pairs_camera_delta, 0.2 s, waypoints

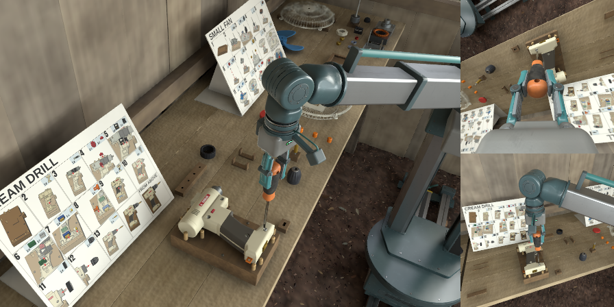R 89 46 917, -5 74 67, -72 44 -53, 31. Base. Camera 920, 5 -74 -67

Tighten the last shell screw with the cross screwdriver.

position x=+3 y=+0 z=+2 rotation rx=+1.7 ry=-25.1 rz=-22.9 grip=-9 | base forward=+0 left=+0 turn_left=+0.0
